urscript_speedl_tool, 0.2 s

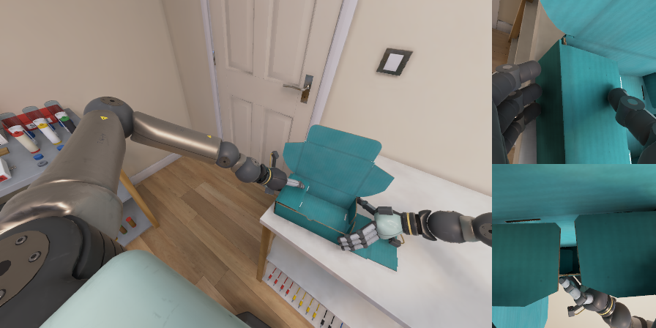R 330 550 311, -71 57 41, -50 -1 -87, 126, tips 0 -97 129, 23 90 136, 0 90 136, -23 95 133. L 169 531 443, 71 64 29, 68 -49 -55, 64, tips 0 43 145, 23 -39 147, 0 -39 147, -23 -40 147. Base. Head 29 43. Camera 1393, 0 69 72, 100 0 0

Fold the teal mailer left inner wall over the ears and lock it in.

speedl(in_tool([0.000, 0.000, 0.000, 0.00, 0.00, 0.00]), a=5) # right
rq_move(0) # right
set_thumb([0.000, 0.025, 0.014]) # right
set_index([0.000, -0.011, 0.005]) # right
set_middle([0.000, -0.010, 0.005]) # right
set_ring([0.000, -0.005, 0.005]) # right
speedl(in_tool([-0.008, -0.010, 0.011, 0.29, 0.10, 0.17]), a=5) # left
rq_move(163) # left
set_thumb([0.000, -0.006, 0.000]) # left
set_index([0.000, 0.010, 0.000]) # left
set_middle([0.000, 0.010, 0.000]) # left
set_ring([0.000, 0.014, 0.000]) # left
set_base([0.000, 0.000, 0.00])
set_head([0.00, 0.00])
